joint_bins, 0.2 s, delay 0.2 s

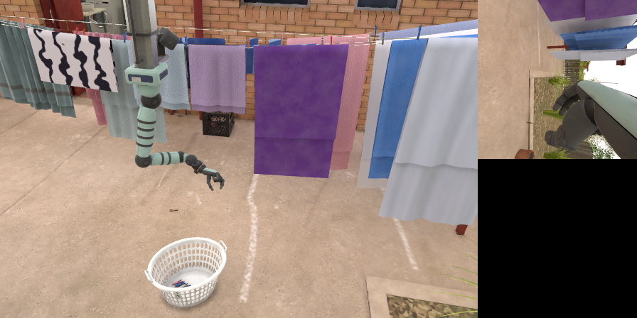R joints 44 -20 105 59 -25 -55, 15 -359 741, -66 -41 -63, 48 -87 7, 38, tips 15 20 125, 23 74 125, 5 74 125, -11 40 66, -27 38 59. Torso joints 260. Base. Camera -1747 -870 2068, 84 18 -52, 21 -98 1

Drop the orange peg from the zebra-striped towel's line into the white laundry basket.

113 136 144 142 126 105 102 128 128 128 128 128 128 128 128 128 128 128 128 128 128 128 128 128 128 128
